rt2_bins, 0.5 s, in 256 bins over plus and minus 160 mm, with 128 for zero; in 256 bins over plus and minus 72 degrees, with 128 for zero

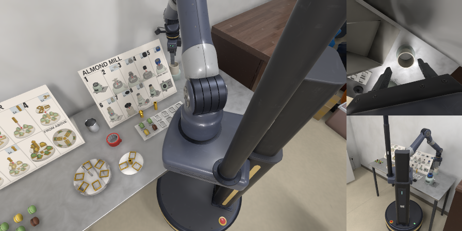R 301 -442 143, -1 1 -100, 20 -98 -1, 73. Base. Camera 30 398 747, 20 -58 -79, -96 -29 -2

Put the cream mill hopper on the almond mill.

0 131 126 116 128 127 131 85 128 128 128
